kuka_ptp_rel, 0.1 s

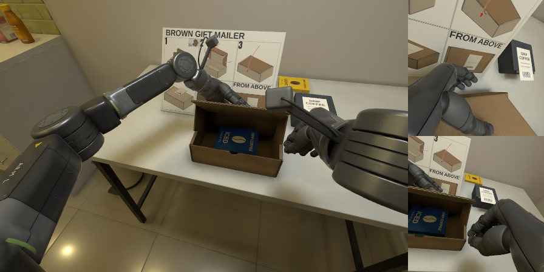R joints 89 28 -60 135 45 -116 105, 449 -60 184, 25 27 -93, 94 -31 16, 0, tips 15 41 124, 21 51 126, 4 50 125, -13 51 122, -27 53 110. L joints 89 31 -72 65 108 -60 61, 647 50 114, -31 -86 -40, -82 3 58, 82, tips 15 1 125, 21 -95 126, 4 -95 125, -13 -96 122, -28 -97 106. Torso joints 175. Base. Head 16 36. Camera 166 24 476, 66 22 -72, 27 -96 -5

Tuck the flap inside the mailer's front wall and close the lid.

R: PTP_REL {A1 4.98, A2 -2.24, A3 -2.41, A4 -2.82, A5 4.78, A6 1.89, A7 -0.70}
L: PTP_REL {A1 0.07, A2 0.02, A3 0.00, A4 0.06, A5 -0.02, A6 -0.02, A7 0.07}
L: GRIP(81.3)
